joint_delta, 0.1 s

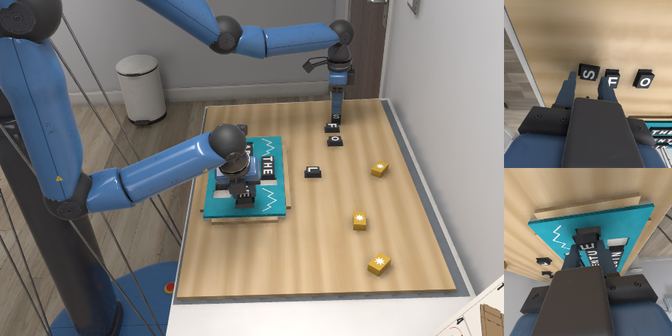R joints -14 -10 116 23 -95 108, 376 -51 850, 8 42 -90, -100 1 -8, 33. L joints 12 40 50 0 -89 -23, 646 335 844, 0 0 -100, -19 -98 0, 41. Torso joints 699. Base. Camera 443 -947 1590, -4 80 -60, 100 1 -6

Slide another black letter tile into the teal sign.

R500500498500502498491 L500501496500503500497 B500500500
